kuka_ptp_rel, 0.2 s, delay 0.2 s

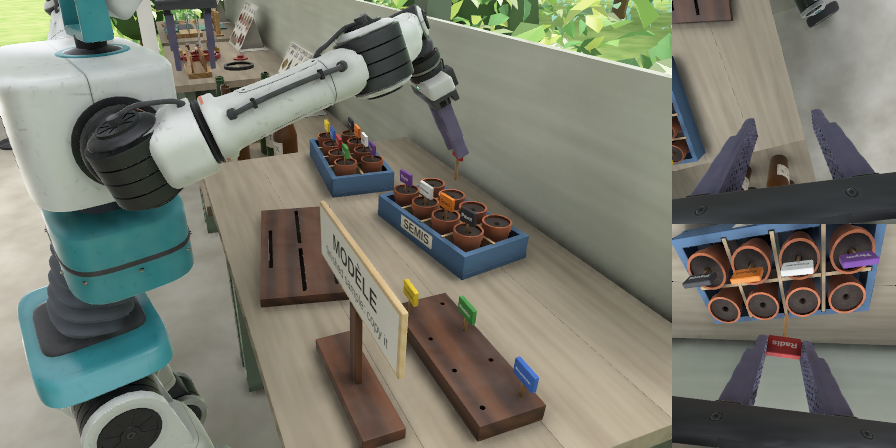R joints 108 15 -107 62 -94 78 -109, 676 -154 195, 41 -17 -90, 40 92 0, 39. L joints 141 69 -105 108 -61 115 -68, 340 351 323, 0 0 -100, -93 37 0, 65. Torso joints 371. Base. Camera -71 -824 563, 49 73 -49, 82 -57 -2

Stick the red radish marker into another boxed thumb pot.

R: PTP_REL {A1 -1.48, A2 0.76, A3 0.06, A4 0.87, A5 -0.61, A6 -2.94, A7 -4.84}
R: GRIP(0.0)
L: PTP_REL {A1 0.06, A2 0.04, A3 0.03, A4 0.08, A5 0.04, A6 0.03, A7 0.07}
